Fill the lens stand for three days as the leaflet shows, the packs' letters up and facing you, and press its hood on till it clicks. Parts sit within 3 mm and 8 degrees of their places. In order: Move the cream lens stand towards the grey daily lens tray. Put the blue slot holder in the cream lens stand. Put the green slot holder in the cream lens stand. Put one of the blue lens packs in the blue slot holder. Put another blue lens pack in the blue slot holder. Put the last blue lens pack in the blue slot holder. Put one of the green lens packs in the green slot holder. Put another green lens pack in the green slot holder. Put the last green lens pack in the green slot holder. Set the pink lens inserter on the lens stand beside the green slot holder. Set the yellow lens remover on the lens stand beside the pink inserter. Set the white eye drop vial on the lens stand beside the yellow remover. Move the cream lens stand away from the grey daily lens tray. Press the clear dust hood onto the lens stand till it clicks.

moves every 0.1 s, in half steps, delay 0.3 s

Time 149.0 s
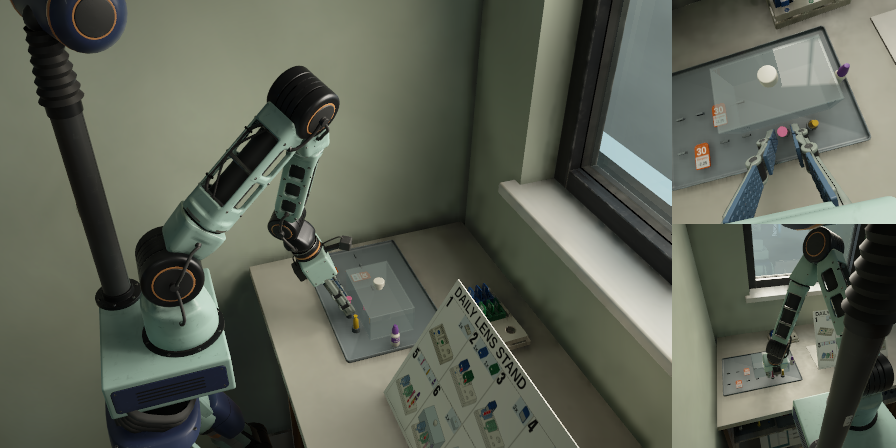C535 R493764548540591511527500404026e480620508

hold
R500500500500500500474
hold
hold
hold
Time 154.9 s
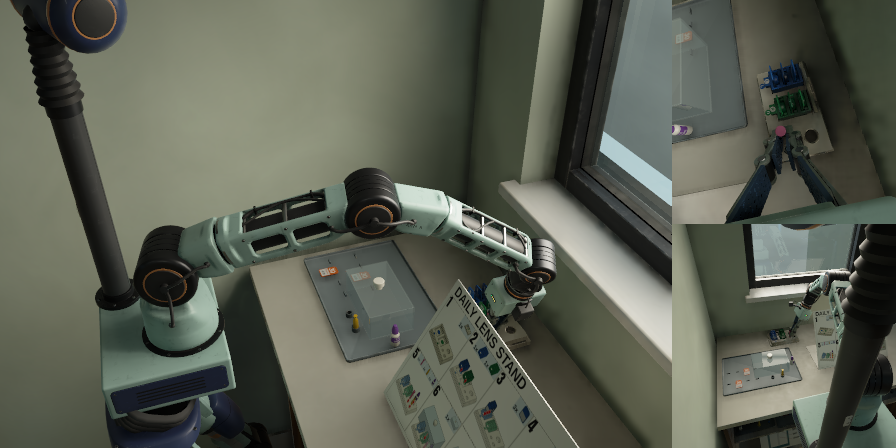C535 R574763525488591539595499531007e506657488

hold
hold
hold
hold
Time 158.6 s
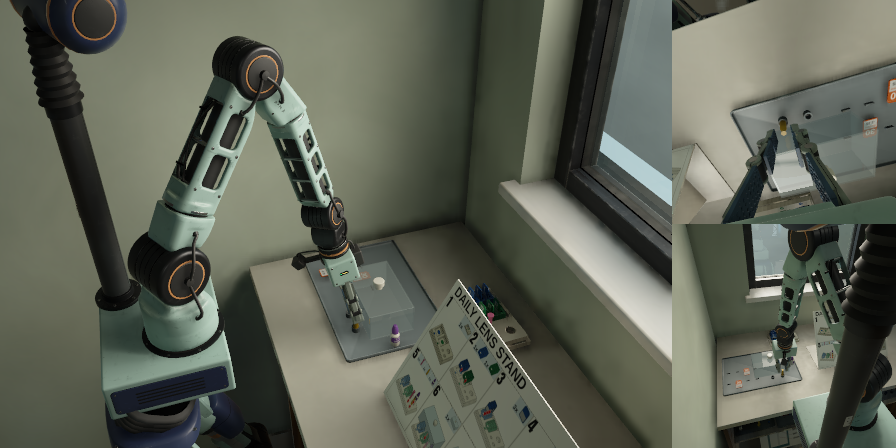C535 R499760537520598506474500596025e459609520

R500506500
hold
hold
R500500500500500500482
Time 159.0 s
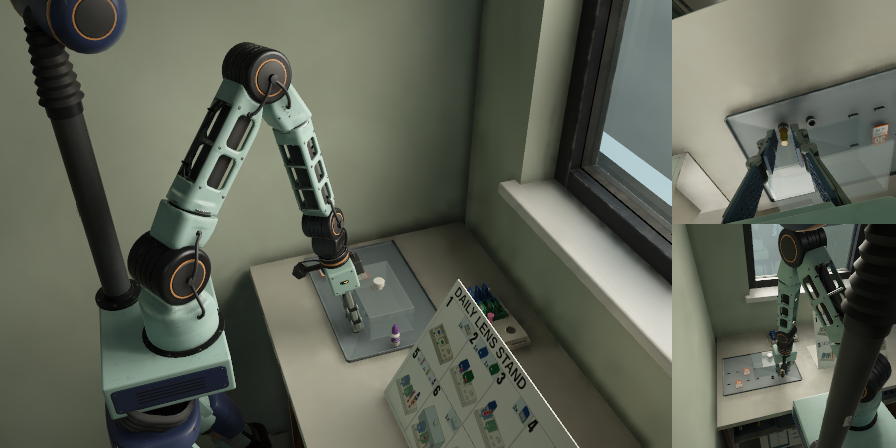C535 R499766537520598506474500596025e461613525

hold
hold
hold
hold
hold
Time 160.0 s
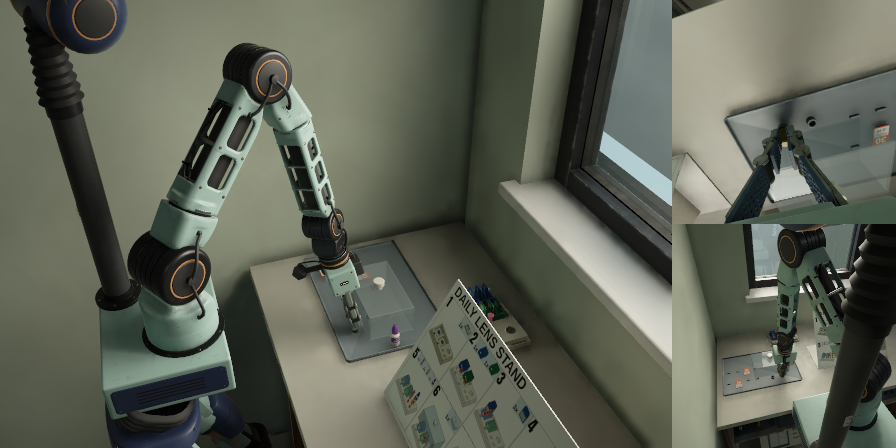C535 R499766537520598506474500596011e461614525

R500456500
R500450500
R504448498
R528454494502504501500
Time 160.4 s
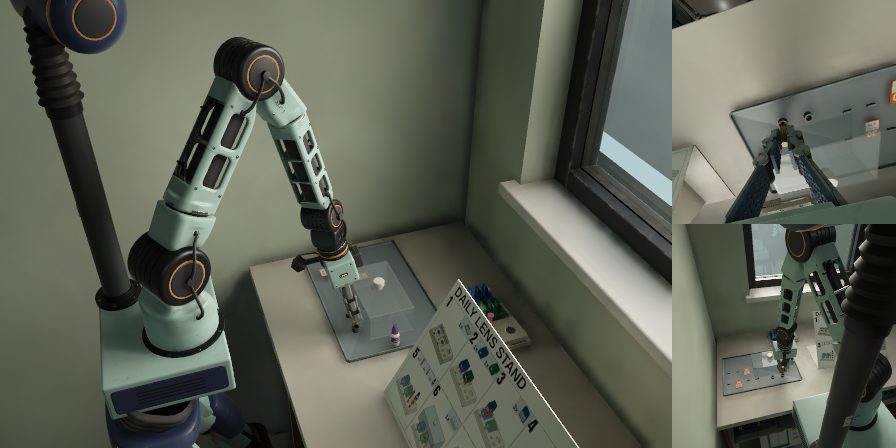C535 R499759537521598506474500596011e458609520

R556462491502512501500
R584472485499524502500
R606480480500536500500e544516484
R614488476500546500500
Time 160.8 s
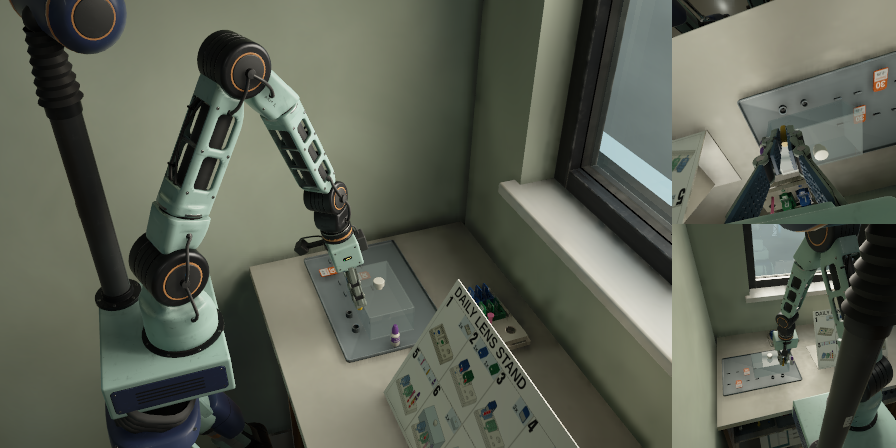C535 R503748536521598506476499597011e455603509

R615494475501552498500
R613498478500556497500
R607500479500560497500
R603502481500562497500
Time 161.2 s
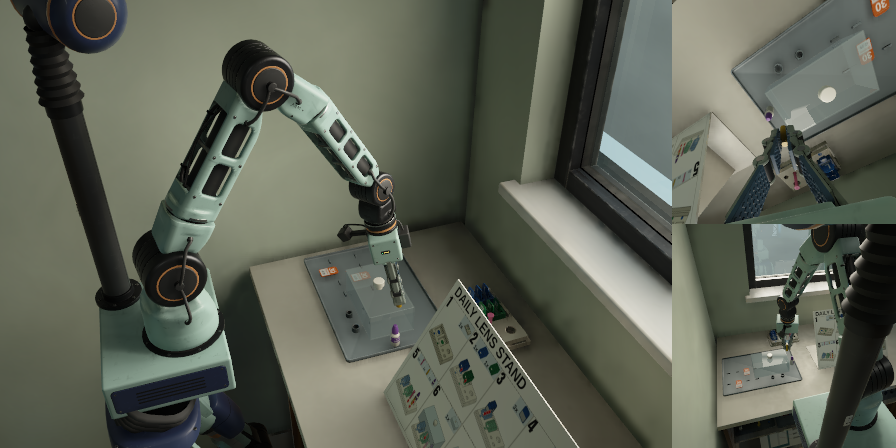C535 R526744532520598499506499600011e464606505

R600504481498564499500
R595508481498566499500
R589510482500566497500
R579512484500562497500
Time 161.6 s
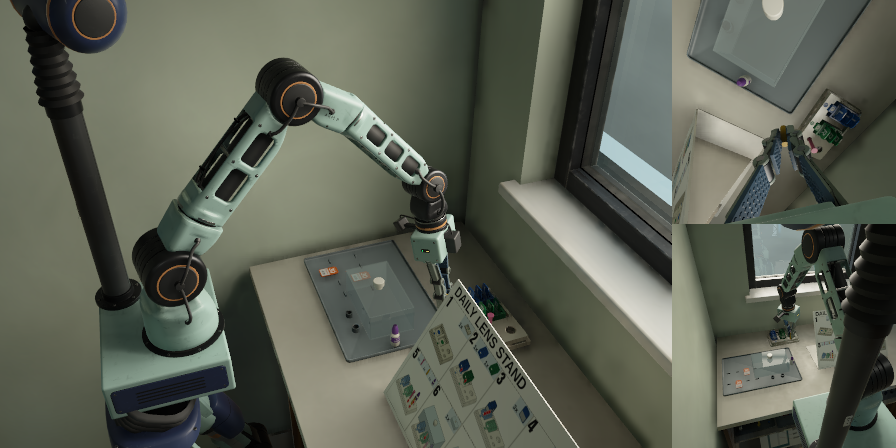C535 R550744527517598491551500586011e475616510

R567514487500556497500
R552518490500548497500
R536524493500536497500
R521534496500518497500
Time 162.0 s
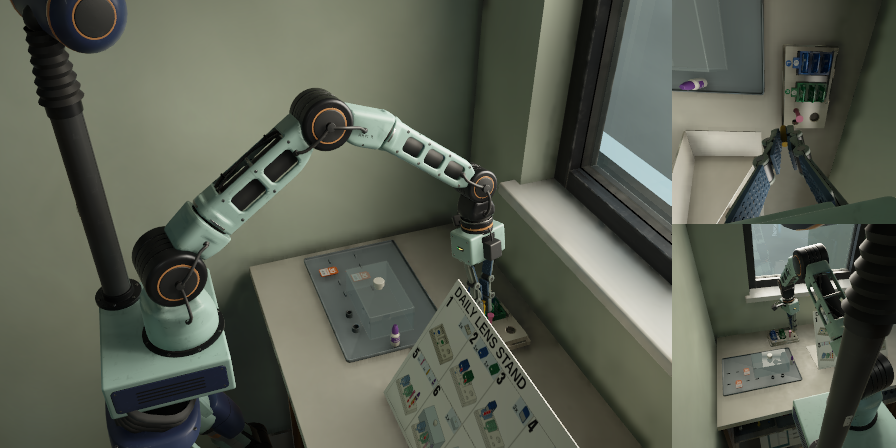C535 R568747524510598483586500552011e487632516

R508544499
R501540498
R500530500500500500500
R499518502
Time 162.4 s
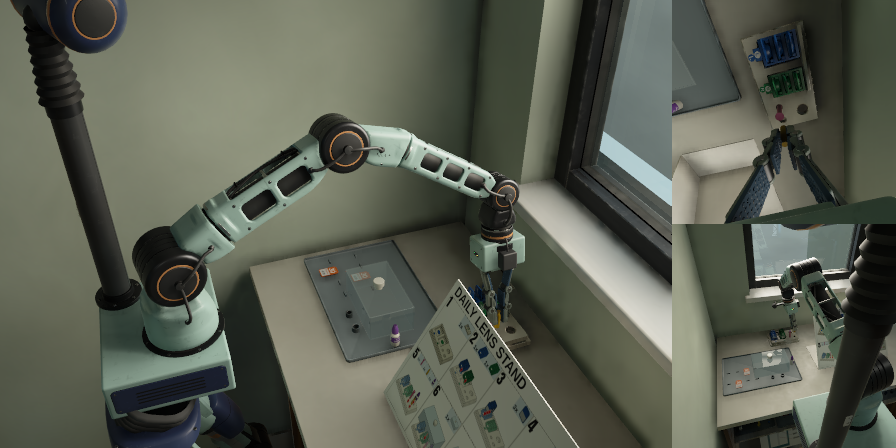C535 R575753522507598481595500531011e494644518

hold
hold
hold
hold
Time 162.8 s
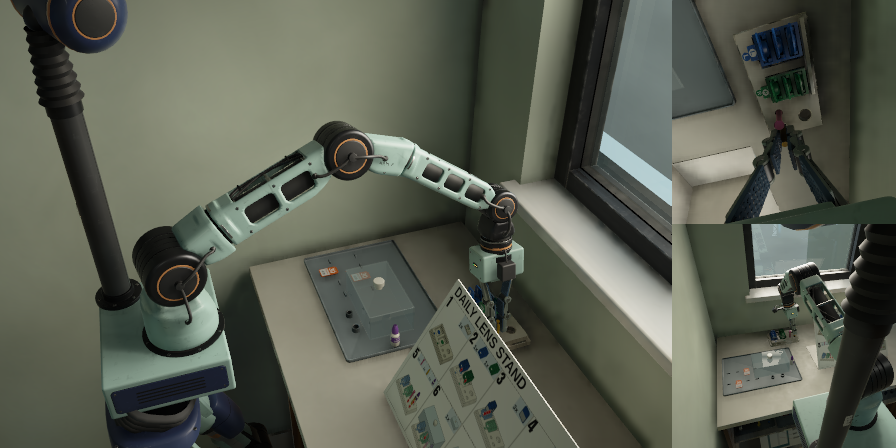C535 R575759522507598481595500531011e495648519

R501502498
R500504497
R498508499
R500508500
R500510500
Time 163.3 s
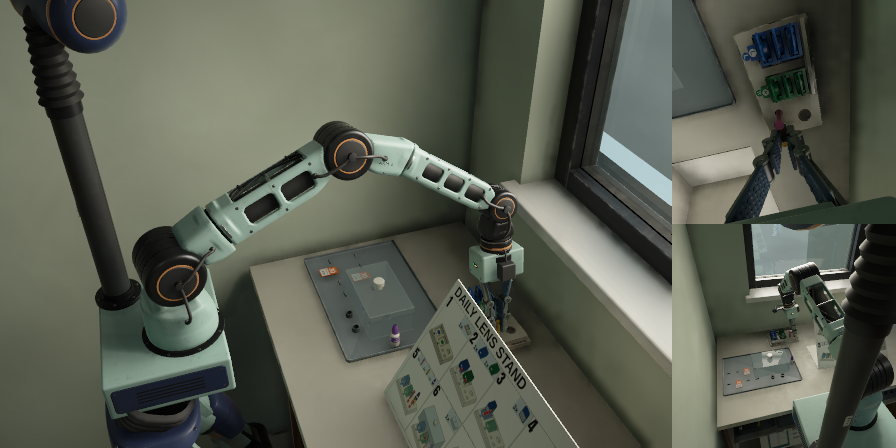C535 R575759522507598481595500531011e495648519

R500510500
R500510500
R500508500
R500508500
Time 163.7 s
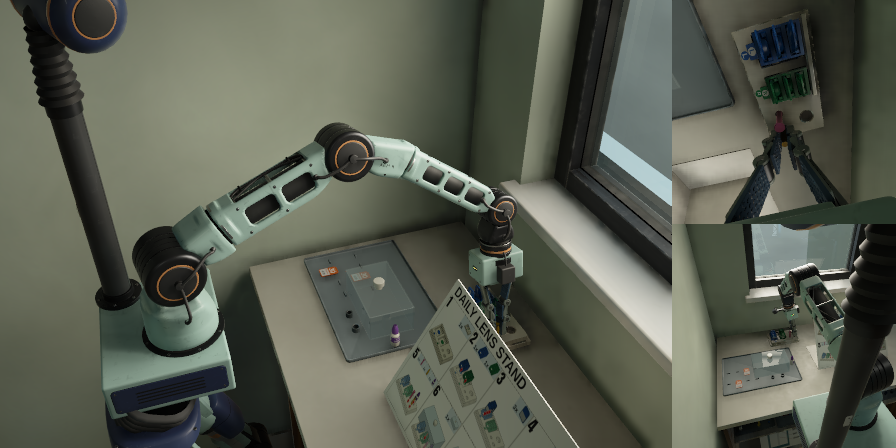C535 R575761522507598481595500532011e496649519

R500508500
R500506500
R500502500500500500510
R500502500500500500507
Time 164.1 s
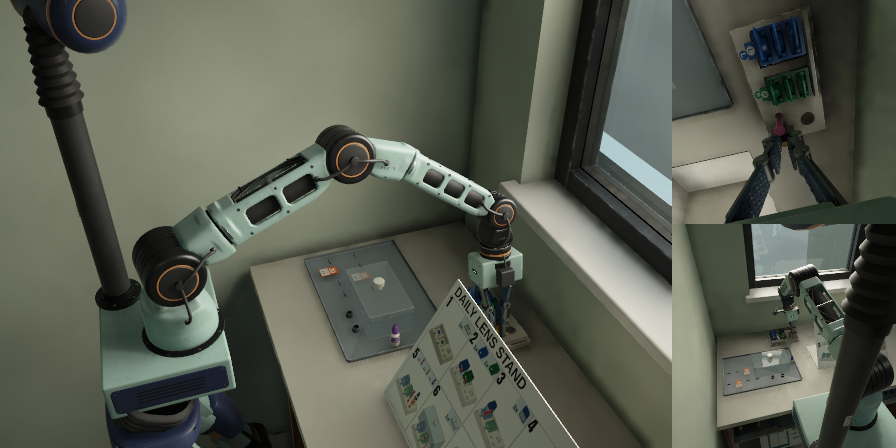C535 R575763522507598481595500532011e496650519

hold
hold
hold
hold
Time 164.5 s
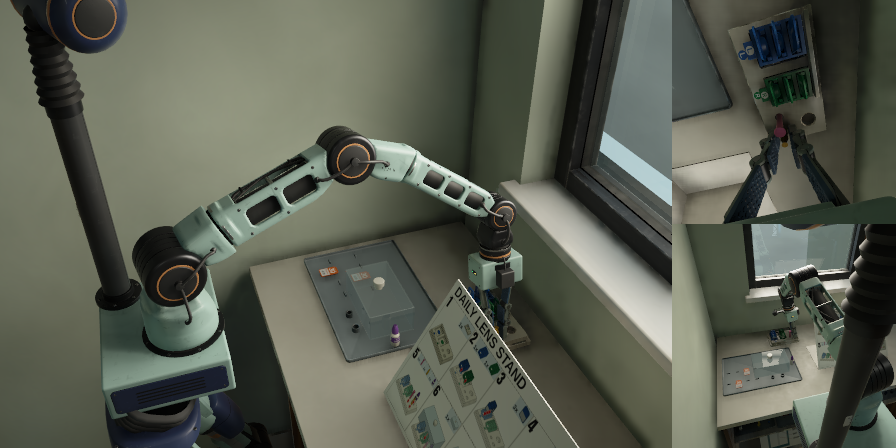C535 R575764522507598481595500531018e496651519

R500484500
R500470500
R500458500
R496456502
R477456502
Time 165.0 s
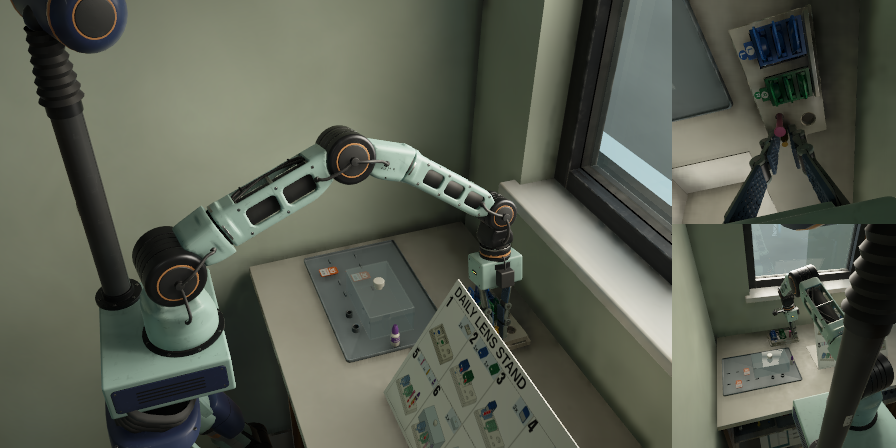C535 R575763522507598481595500531018e496650519

R453460504e466438498
R423468507498502499500
R397478510500504500516
R383488511499504502500
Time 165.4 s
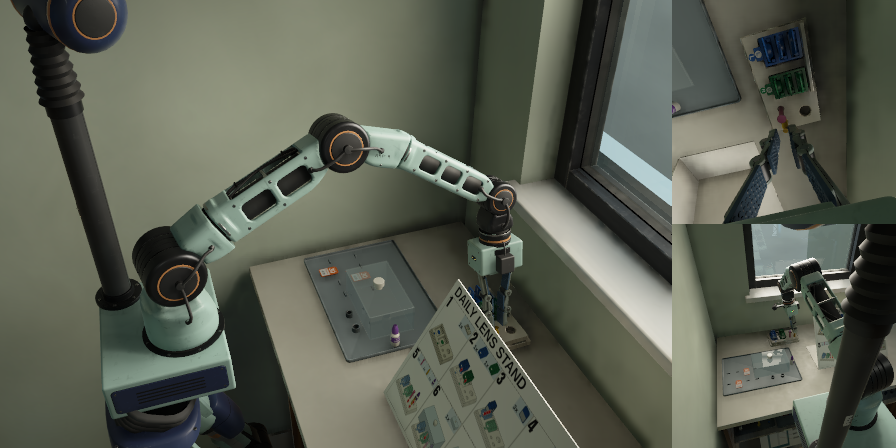C535 R573753522507598481595499532018e493643519

R379496510499504502500
R384504509499504502500
R390510509
R407516507499504502500
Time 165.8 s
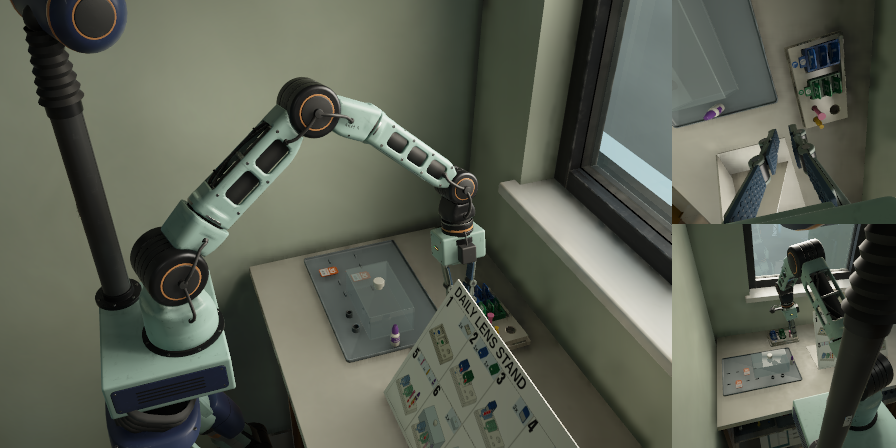C535 R552748524508598481595498530025e480626520

R428518506
R449522505
R470520502
R486514501
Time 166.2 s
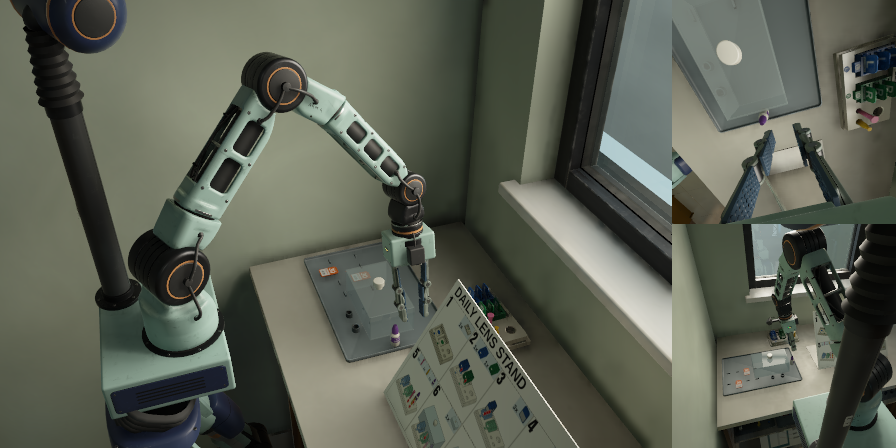C535 R528750526508598481596498528034e467616523

hold
hold
hold
R500504500
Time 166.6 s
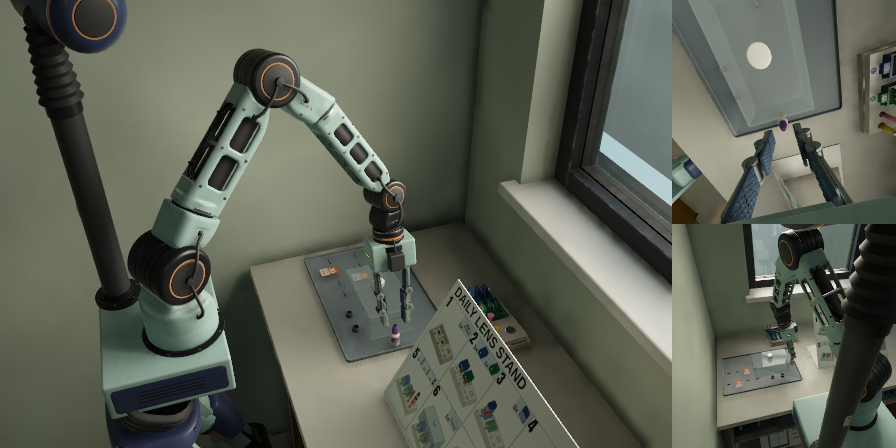C535 R521754527507598480596499527034e465616525

R500510500502502501500
R500528500
R501546498
R500546500
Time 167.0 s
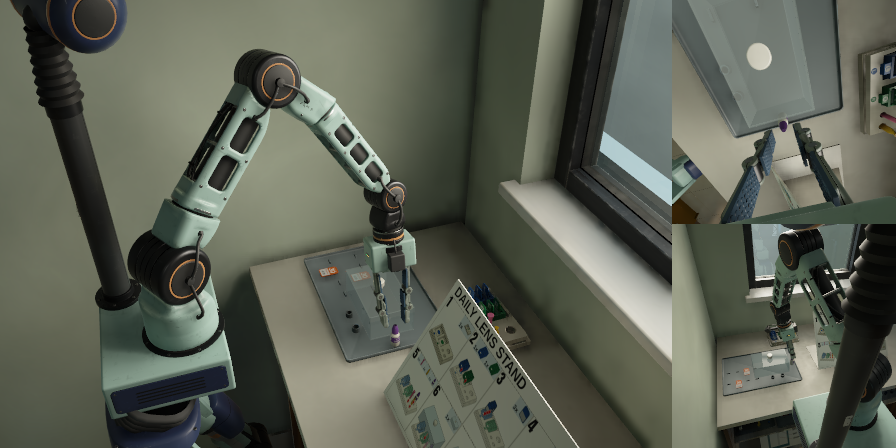C535 R521754527507598480596499527034e465616525

R500534500
R500522500
R500514500
hold
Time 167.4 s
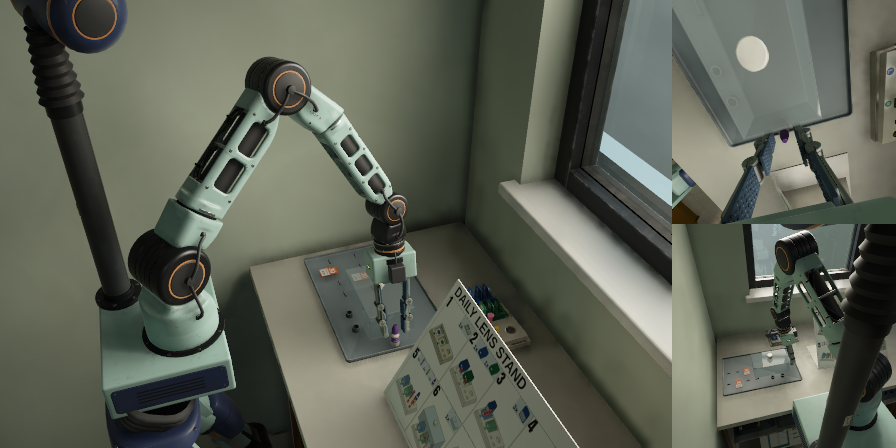C535 R521762527506598481597500526034e469621528

hold
R500500500500500500479
hold
hold
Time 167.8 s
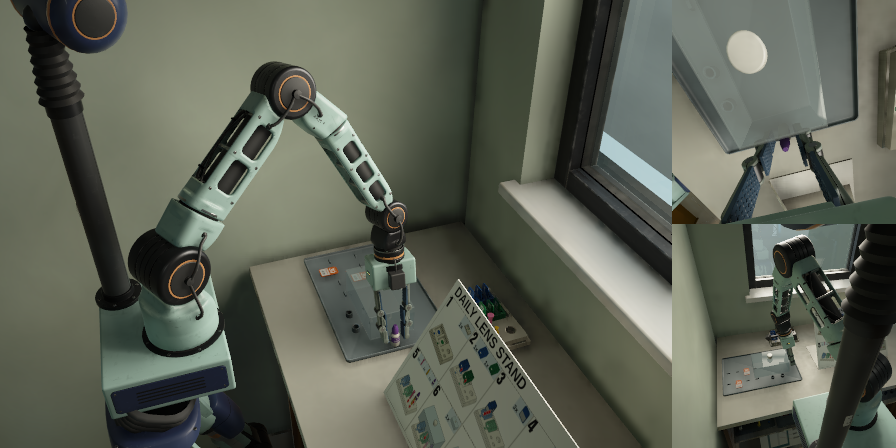C535 R521766527506598481597499526034e471623529

hold
hold
hold
hold
